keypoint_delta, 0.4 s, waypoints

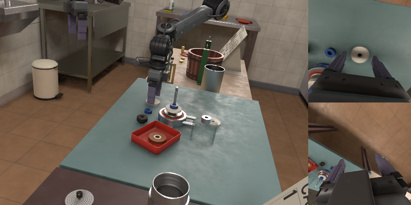R -270 251 1080, 0 100 0, -55 0 83, 94. L 53 462 1033, 0 100 0, 28 0 96, 76. Camera 492, 5 43 90, 99 -12 0

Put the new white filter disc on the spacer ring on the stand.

R500500500500500500500500500 L499516500500499501500499501
